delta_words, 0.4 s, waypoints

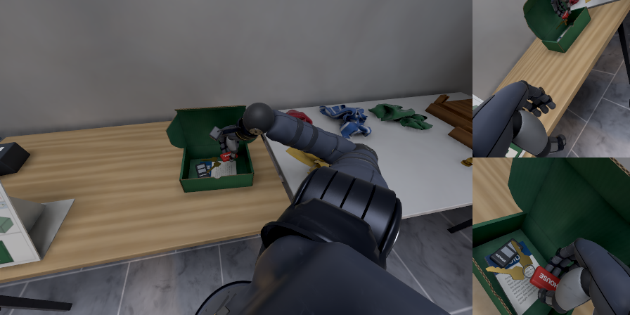R -28 414 419, -8 100 -3, -50 -1 87, 27, tips 15 23 125, 21 65 126, 4 64 125, -13 63 122, -27 59 109. L -394 352 -16, 2 100 7, -30 7 -95, 45, tips 15 -17 124, 21 -77 126, 4 -77 125, -13 -78 122, -27 -80 109. Base. Head -49 46. Camera 1307, 0 72 70, 100 0 0

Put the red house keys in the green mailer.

R left 19 down 36 away 12 cw 8 close 15t500523494i499487496m501493498r500496499l500501500 L right 0 tipnear 1 open 1t500500500i500500500m501501500r500501500l500499500 B500500500
